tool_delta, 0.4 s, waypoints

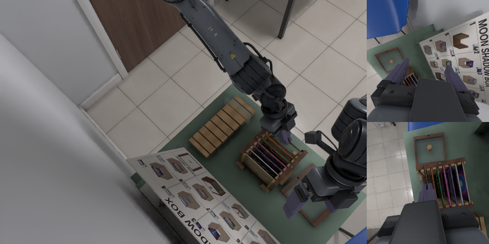R 217 893 285, 34 87 -36, -73 0 -68, 2. L 202 689 64, -24 89 -39, -94 -31 -12, 94. Base. Camera 1039, -10 93 37, 99 10 0

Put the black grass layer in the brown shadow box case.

R482500532500500500498 L500500500 B500500500
